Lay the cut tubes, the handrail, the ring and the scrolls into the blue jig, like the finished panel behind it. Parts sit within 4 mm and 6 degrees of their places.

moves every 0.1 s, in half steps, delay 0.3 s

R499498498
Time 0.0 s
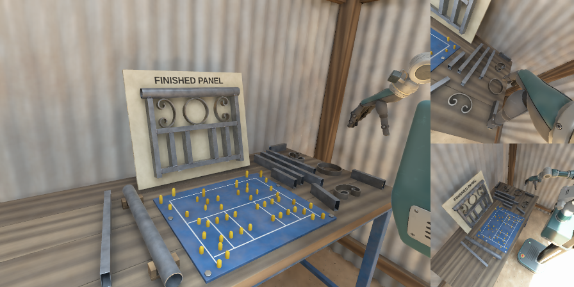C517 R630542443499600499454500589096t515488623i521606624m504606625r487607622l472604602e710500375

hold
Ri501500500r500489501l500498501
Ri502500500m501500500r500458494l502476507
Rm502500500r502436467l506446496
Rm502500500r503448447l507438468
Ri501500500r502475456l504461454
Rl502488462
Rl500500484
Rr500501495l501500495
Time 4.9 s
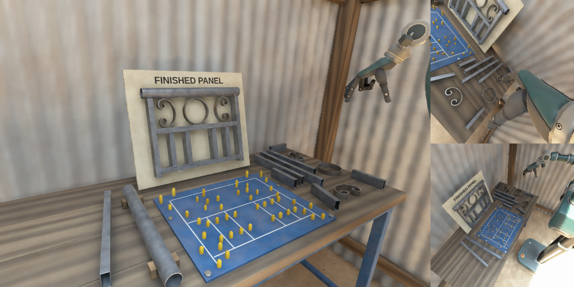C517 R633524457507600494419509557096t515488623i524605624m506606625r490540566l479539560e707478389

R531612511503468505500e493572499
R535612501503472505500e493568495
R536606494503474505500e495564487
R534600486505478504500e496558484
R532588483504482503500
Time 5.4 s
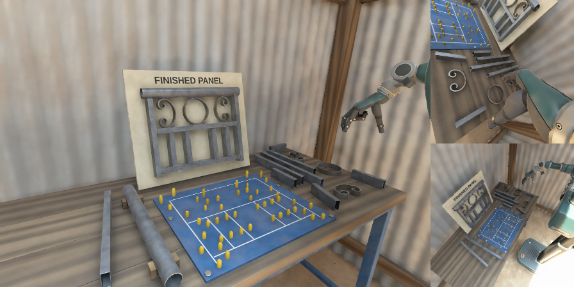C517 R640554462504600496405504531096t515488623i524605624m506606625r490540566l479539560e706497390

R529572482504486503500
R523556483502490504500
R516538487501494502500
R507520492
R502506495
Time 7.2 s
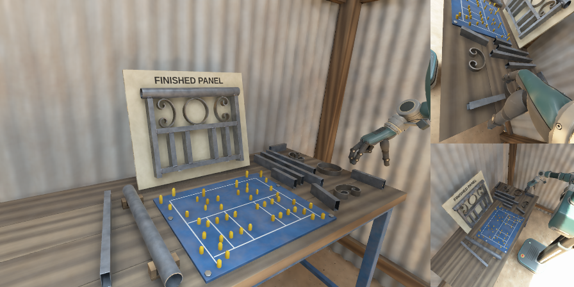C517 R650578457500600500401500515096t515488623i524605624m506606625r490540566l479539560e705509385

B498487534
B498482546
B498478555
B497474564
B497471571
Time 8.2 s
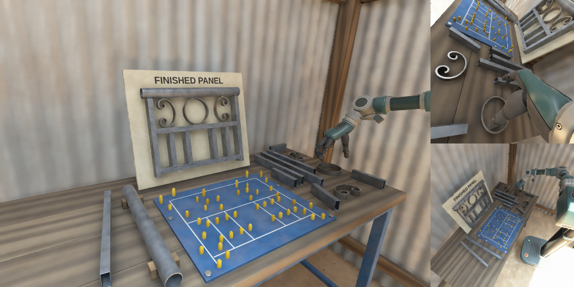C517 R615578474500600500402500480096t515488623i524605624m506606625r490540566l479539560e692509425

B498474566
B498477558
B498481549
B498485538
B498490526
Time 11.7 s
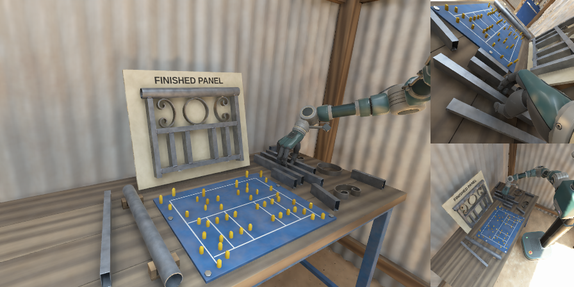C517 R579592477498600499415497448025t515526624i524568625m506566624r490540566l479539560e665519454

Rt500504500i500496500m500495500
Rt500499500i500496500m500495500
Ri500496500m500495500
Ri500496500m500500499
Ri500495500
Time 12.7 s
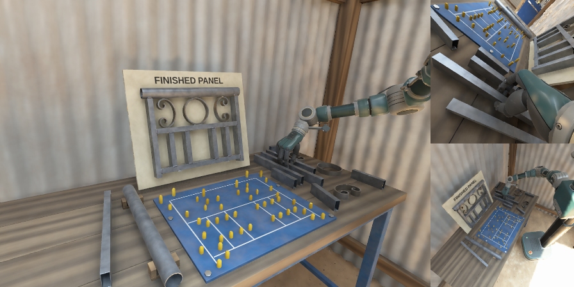C517 R578592477498600500415498448016t515528625i524557626m506559625r490540566l479539560e665519454

R501496497i498489495m499489495r500500497l501501497
R501484497r500500497
R501466497t503523492i498489496l500500498
R500438496502502499500r500500497l500500498
R499424489502504499500
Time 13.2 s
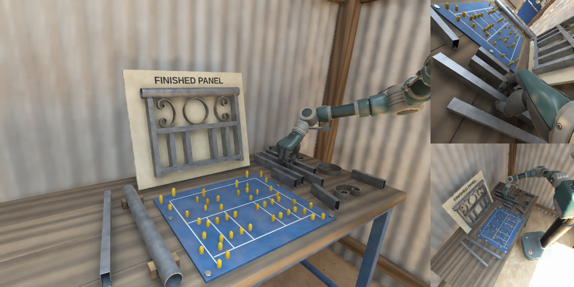C517 R579591478499600499415498448012t515530624i524557625m505557625r490540562l479540555e666518455

R493430474500510500500r500501497l500501498e518440515
R487450455498518501500e517444511
R477474433500528500500e514450508
R471490418500534500500r500501498l500501498e505454509
R469496410501536502500e495454512
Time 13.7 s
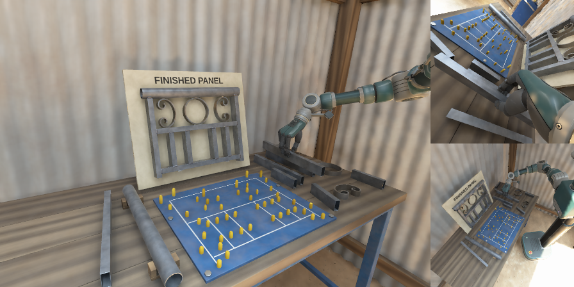C517 R577577474499600500412499453012t515530624i523558625m505557625r490541558l478541553e669508458

R470494412499536503500
R469494410496536502500t502523492r500502499
R468494413498536501500
R466496414501538502500
R466496414501540502500
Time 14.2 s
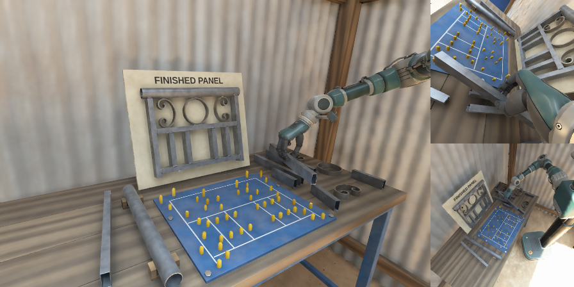C517 R569576451499600500401500484012t515530624i523558625m505557625r490542556l478542551e670498460

R464494410499542503500
R464494410501540502500
R464494410500540500500
R466494409500540500500
R468496408500540500500
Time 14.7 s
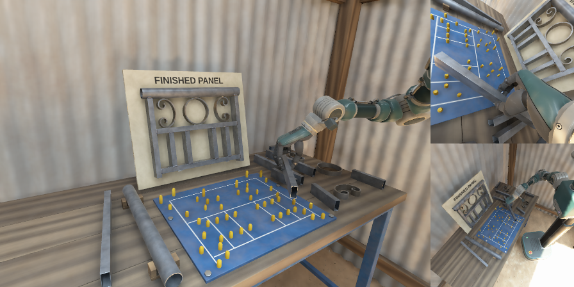C517 R560576428499600500402499520012t515530624i523558625m505557625r490543556l478542551e664533446

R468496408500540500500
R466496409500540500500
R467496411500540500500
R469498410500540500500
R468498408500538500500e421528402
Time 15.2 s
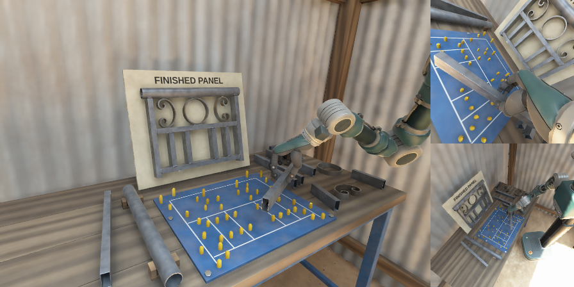C517 R551575403500600500416500554012t515530624i523558625m505557625r490543556l478542551e642559421

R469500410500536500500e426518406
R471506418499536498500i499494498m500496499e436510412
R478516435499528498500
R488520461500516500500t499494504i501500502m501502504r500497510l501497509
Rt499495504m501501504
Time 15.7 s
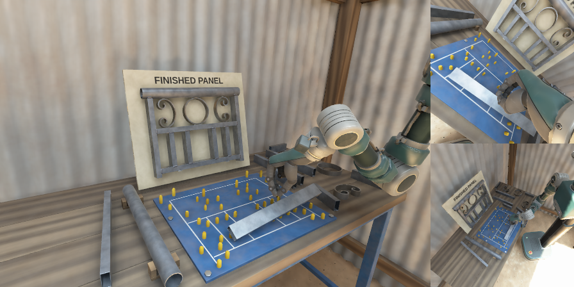C517 R542576380500600500439500579000t516544620i522552623m505550621r490543556l478542551e622566395

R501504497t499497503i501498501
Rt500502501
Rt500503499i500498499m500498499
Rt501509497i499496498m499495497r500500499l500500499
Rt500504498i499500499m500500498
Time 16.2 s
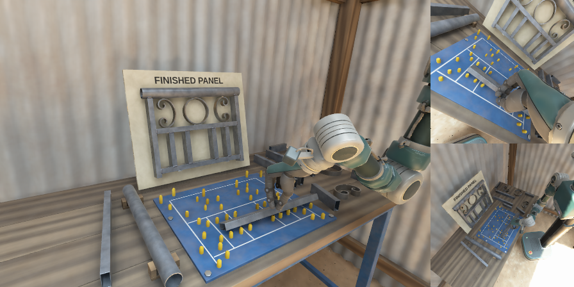C517 R540578375500600500445500584000t515539624i524551626m506551626r490540565l479539559e620566390

Rt500493500i501510501m500511500r499500500
Rt500483501i501518501m500517501r500500501l500500501
Rt500482501i500518501m500518501
Rm500512500r500500501
hold
hold
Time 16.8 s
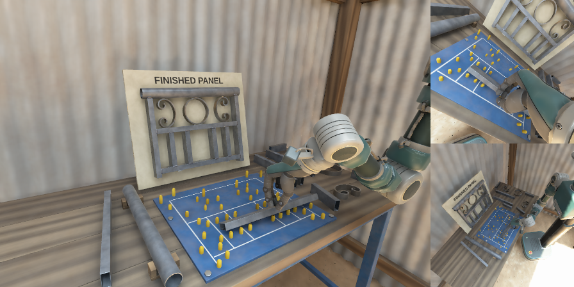C517 R540578375500600500445500583016t515532624i524562626m506562625r490540565l479539559e620566390

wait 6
R501500497
hold
hold
R504500500506502503500t500502500i500498499m500499500
R505502502511502508500t500504499i500496499
R509504504517502511500t501511498i500493499m500496499r500500498l501501498
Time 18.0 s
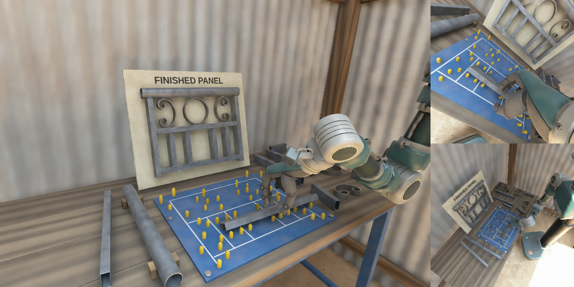C517 R540579375500600500445500583033t515523624i523570626m506571625r490540566l478539560e620566390

R513506507523502513500t500502500i500499500m500499500r501500500l501500500
R514508508528502514500t500508498i500497499m500496499r500500499l500500499
R514510508530504518500t499495501i500503500m500500501r500500501l500500501
R514514508530504518500
R515516510530504518500i500503501
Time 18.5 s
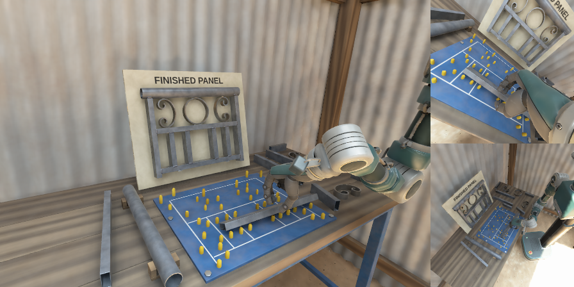C517 R542579377493599512447486583021t516530623i523565625m506568625r490540565l479539559e623566392

R515516510530504518500e524502507
R515518510530504518500e530504497
R514518508530502518500e527502495
R512518509529502516500e526502493
R512520509527504515500e525502487
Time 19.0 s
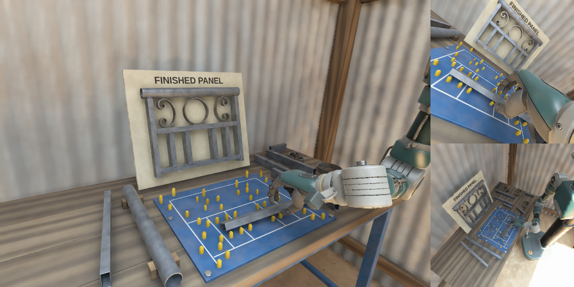C517 R545583382479590539454455577027t515526624i523568625m506568626r490540566l479539560e629567396

R511520508524504514500e518502490
R509516504520502512500
R506512503516502509500
R504508503513502507500
R503506501
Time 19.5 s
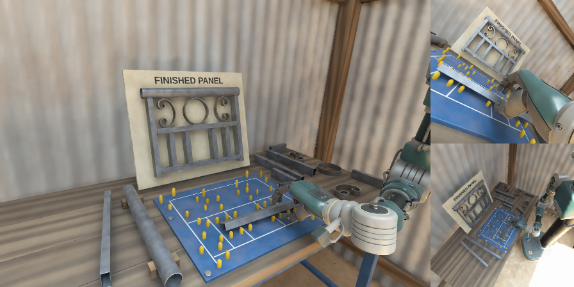C517 R547587386469573561464432563028t515525624i523568625m506568626r490540566l479539560e635567394

R502504499503500501500
hold
hold
hold
R500500500
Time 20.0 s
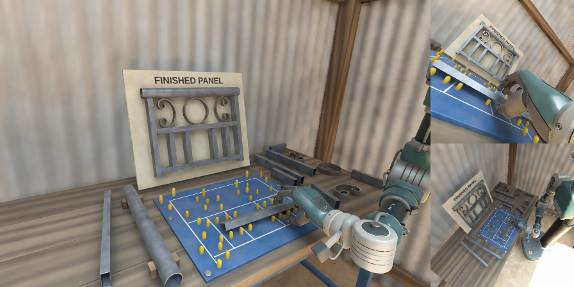C517 R548589387466565568468424557028t515525624i523568625m506568626r490540566l479539560e635567394

R498502505
R498504508
R497506506
R497506506
R497506506
R495504507
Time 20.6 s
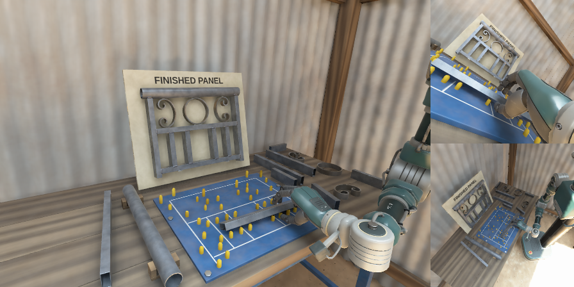C517 R548590389466565568468424557028t515525624i523568625m506568626r490540566l479539560e635567395

R494504506
R494504506
R495502507
R495502507
R496502505
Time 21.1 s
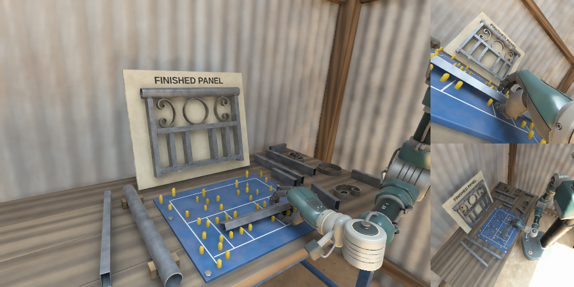C517 R547592391466565568468424557028t515525624i523568625m506568626r490540566l479539560e635567396

hold
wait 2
Rt500504500i500496500m500496500
Rt500505500i500495500m500495500
Ri500495500m500494500
Rt500499500i500495500m500494500
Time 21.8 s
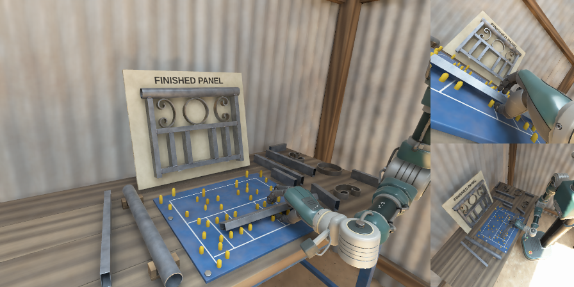C517 R545592392466565568468424557027t515525624i523568625m506568626r490540566l479539560e634567397

Ri500495500m500494500
Ri500495500m500494500
Ri500494500m500494500
Ri500494500m500499499
Rt501503499i500498499m500497498
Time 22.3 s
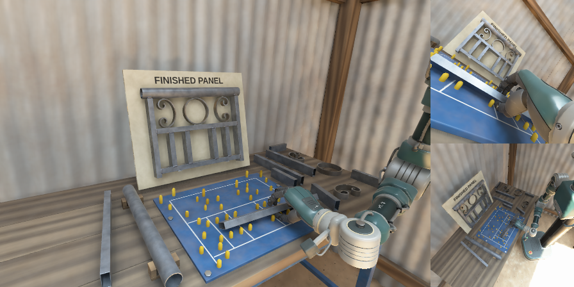C517 R546592392466565568468424557018t515527624i524561626m506560626r490540566l479539560e634567396

Rt501514497i499495497m499493496r500500499l500500498
Rt502523493i498490495m499488495r500500497
Rt503527490i497487494m499486493l501500497
R501498497t503526491i497487495r500500497
R501494497m499485493r500500497l501501497
